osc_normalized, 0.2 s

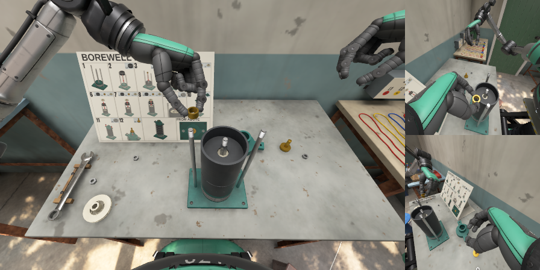R 403 -292 315, -30 45 -84, 82 57 0, 16, tips 16 31 124, 24 62 126, 6 63 125, -10 40 66, -21 39 60. L 344 19 285, -57 -31 -76, -48 88 1, 7, tips 15 -29 124, 16 -59 125, 7 -45 63, -10 -43 56, -22 -42 51. Base. Head 0 45. Camera 125 0 473, 63 0 -78, 0 -100 0

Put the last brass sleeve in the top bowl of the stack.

[0.000, 0.000, 0.000, 0.000, 0.000, 0.000, 0.67, 0.000, 0.000, 0.000, 0.000, 0.000, 0.000, 0.000, 0.000, 0.000, 0.000, 0.000, 0.000, 0.000, 0.000, 0.000, -0.070, -0.212, -0.035, 0.005, 0.000, -0.161, 1.00, 0.003, -0.026, -0.006, 0.005, 0.019, -0.008, 0.000, 0.000, 0.000, 0.000, 0.000, 0.000, 0.000, 0.000, 0.000, 0.000, 0.000, 0.000, 0.000, 0.000]
